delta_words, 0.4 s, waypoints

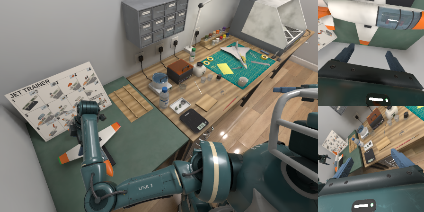R 561 474 480, -64 53 55, 76 43 48, 110. L -341 629 280, -42 87 -27, 53 0 -85, 92. Base. Camera 1582, 2 78 62, 100 -2 0

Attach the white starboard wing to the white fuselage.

R right 0 L right 45 up 24 near 16 tipaway 0 B500500500
